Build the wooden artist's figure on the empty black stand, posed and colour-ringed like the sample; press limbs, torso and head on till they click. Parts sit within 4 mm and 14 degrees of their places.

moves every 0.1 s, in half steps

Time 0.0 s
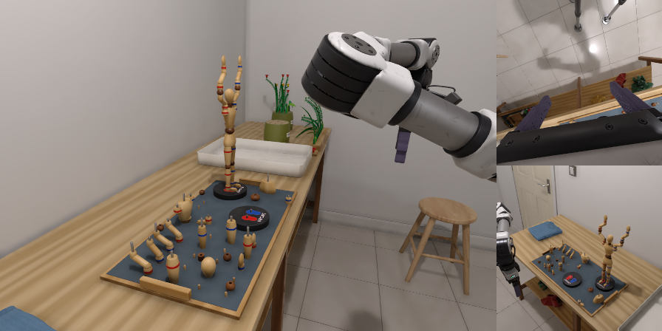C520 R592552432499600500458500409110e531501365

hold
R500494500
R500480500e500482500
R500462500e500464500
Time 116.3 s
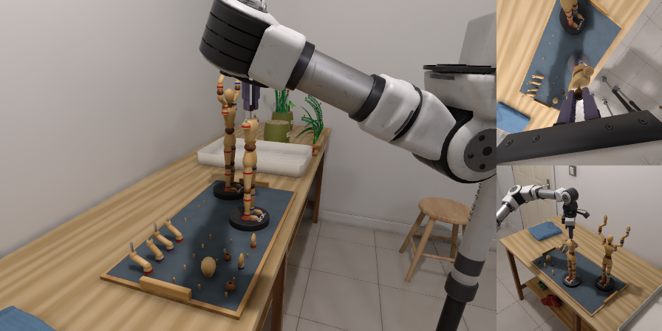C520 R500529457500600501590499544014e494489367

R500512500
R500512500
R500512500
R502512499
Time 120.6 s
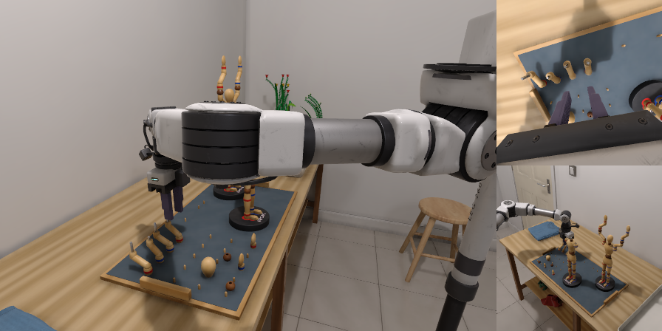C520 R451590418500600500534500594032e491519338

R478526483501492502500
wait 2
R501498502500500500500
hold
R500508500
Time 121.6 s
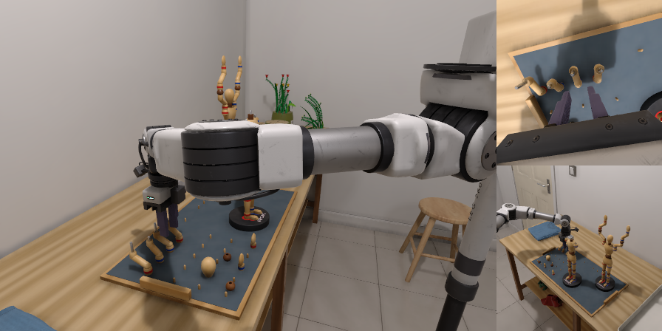C520 R449601416500600500532500595032e491525338

R501568502
R501554502
R502536501
R500518500
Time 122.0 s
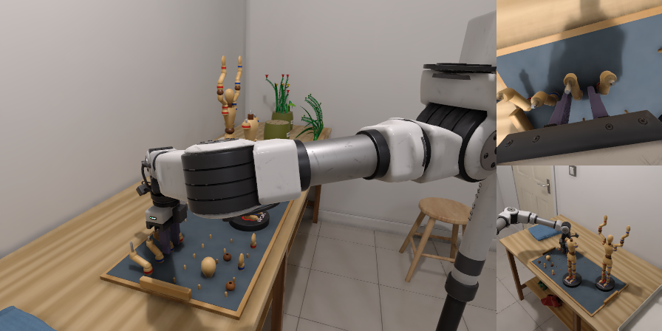C520 R449612417500600500532500595032e491531339

hold
hold
R500500500500500500468
hold
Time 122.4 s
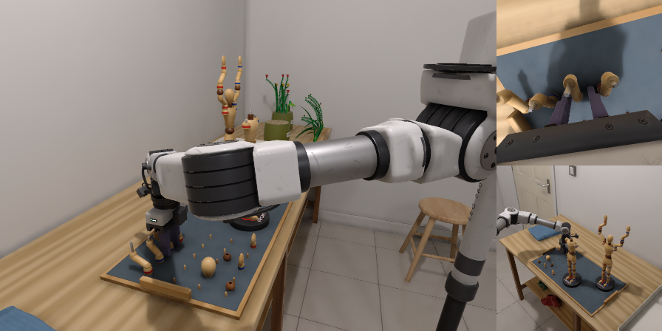C520 R449613417500600500532500595032e491532339

hold
hold
hold
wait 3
R501482504
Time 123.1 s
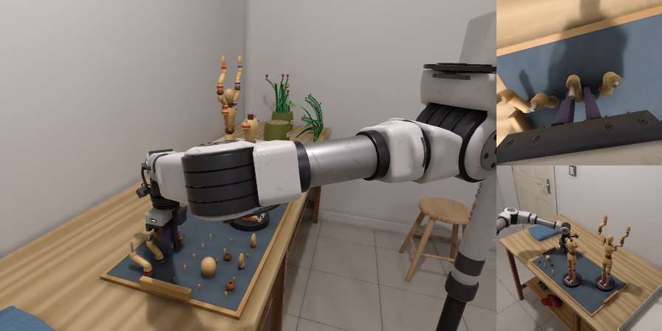C520 R448613416500600500532501595018e491531339

R503462503502502499500
R509432510502508499500
R516410518502516499500
R531400533500528500500
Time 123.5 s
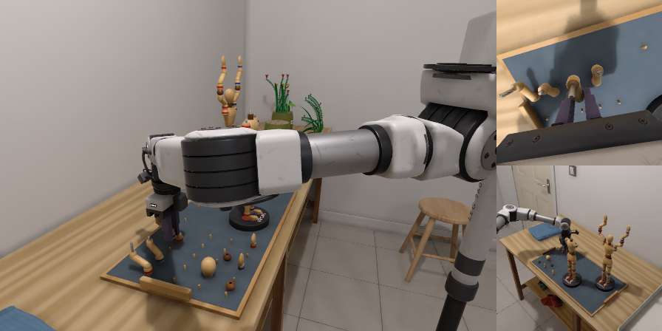C520 R450601418500600500537500593018e490525338

R543398546500536500500
R551398554500542500500
R551398554500544500500
R549400552500546500500
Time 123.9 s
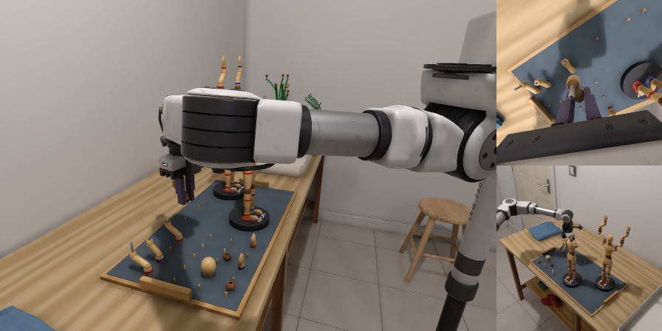C520 R459581428499600500561500579018e490515342

R546402549500548500500
R545402547500550500500
R545400545500550500500
R544398543500550500500e503464539
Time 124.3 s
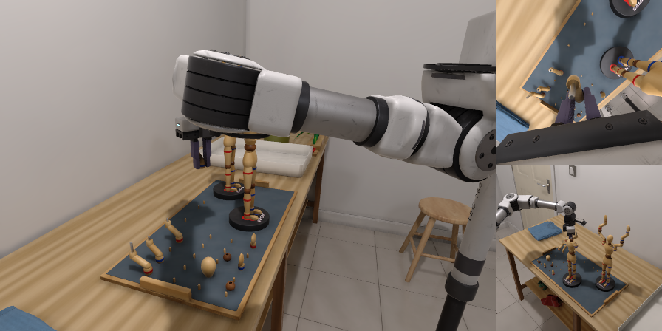C520 R469560438499600501584500554018e490505349

R544400541500552500500
R546402543500552500500
R548404544500552500500
R555408546500550500500
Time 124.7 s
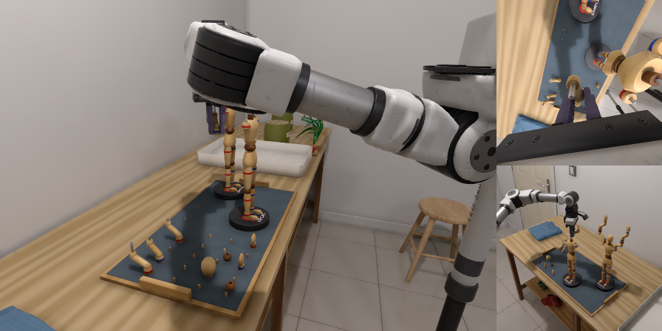C520 R479540447500600501598500521018e491498358

R563416550502550499500
R573428558502548499500
R579444562500546500500
R576474559500540500500
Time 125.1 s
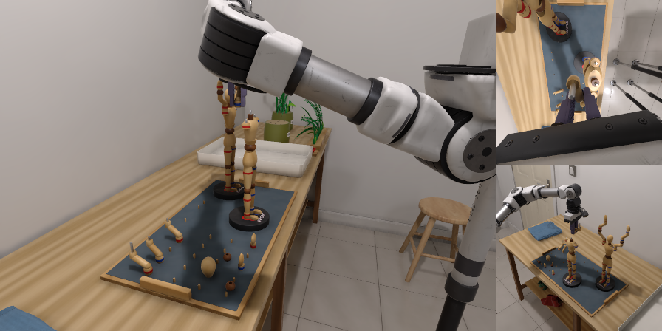C520 R493525458500600501599500487018e494491370

R565504550500532500500
R540532530502522499500
R519542513502512499500
R504532501
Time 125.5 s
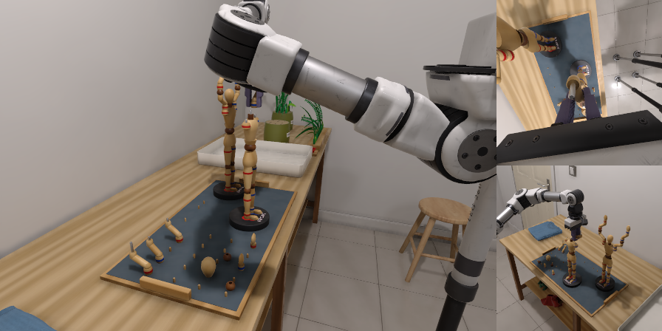C520 R502529465500600501595500470018e494493376

R502514499
R500502500
hold
hold
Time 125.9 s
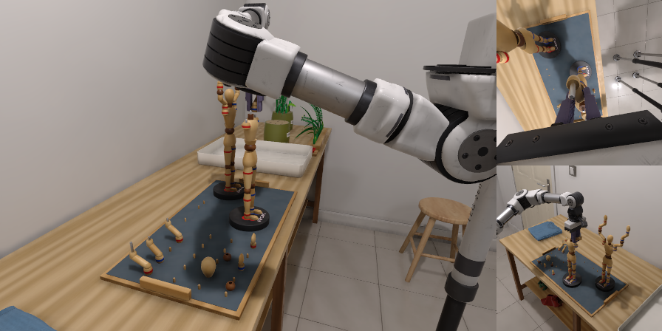C520 R502531465500600502595500470018e494494376

R500502500498500499500
R501506502
R501510502498500499500
R501510502
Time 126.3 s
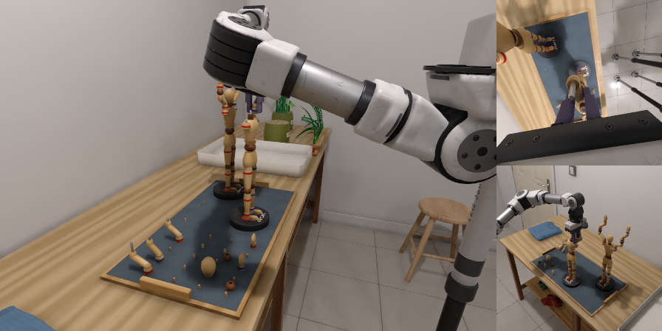C520 R502532466501600500595499470018e494494377

R500510500
R500512500
R500514500
R500514500
